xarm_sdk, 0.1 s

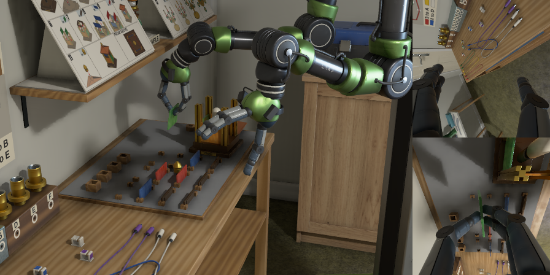R 584 -156 167, 7 -2 -100, -95 31 -7, 0, tips 0 -8 145, 12 9 147, -12 8 147. L 461 419 272, 65 29 -71, -65 -29 -71, 126, tips 0 75 145, 12 -74 147, -12 -74 147. Base. Camera 544 1641 790, -3 -93 -37, -100 3 0
right.set_servo_cartesian([583.6, -155.8, 167.3, -175.9, 0.3, -108.3])
right.set_gripper_position(0)
right.move_thumb(0.0, -7.9, 145.1)
right.move_index(11.5, 8.6, 146.7)
right.move_middle(-11.5, 8.4, 146.7)
left.set_servo_cartesian([460.6, 419.4, 272.2, -135.1, -0.1, -66.0])
left.set_gripper_position(850)
left.move_thumb(0.0, 75.2, 145.4)
left.move_index(11.5, -74.1, 146.5)
left.move_middle(-11.5, -74.1, 146.5)
base.move(0.0, 0.0, 0.0)

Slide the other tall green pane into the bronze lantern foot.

right.set_servo_cartesian([539.0, -176.9, 217.8, -174.5, 0.1, -107.3])
right.move_thumb(0.0, 1.0, 140.6)
right.move_index(11.5, 1.9, 143.8)
right.move_middle(-11.5, 0.4, 143.7)
left.set_servo_cartesian([461.1, 419.3, 272.1, -135.1, -0.1, -66.0])
base.move(0.0, -0.1, 0.0)
